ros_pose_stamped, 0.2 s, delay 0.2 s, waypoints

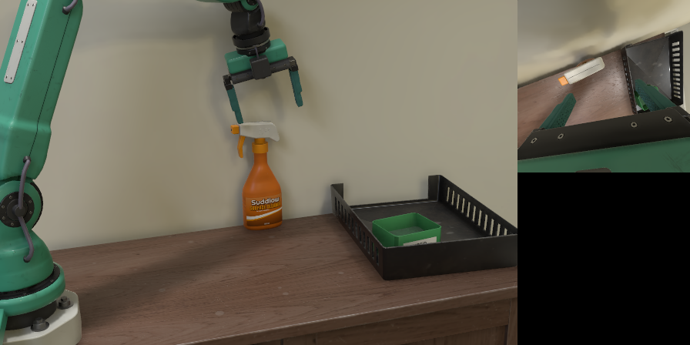R 464 263 261, 24 13 -96, 97 -13 22, 108. Camera 135 -937 527, 23 92 -30, 97 -26 -4
pose: {position: {x: 0.4643, y: 0.2634, z: 0.2606}, orientation: {x: 0.738, y: 0.660, z: 0.135, w: 0.029}}
gripper: {position: 0.1082}

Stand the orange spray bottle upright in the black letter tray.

pose: {position: {x: 0.4323, y: 0.2884, z: 0.2542}, orientation: {x: 0.685, y: 0.715, z: 0.135, w: 0.031}}
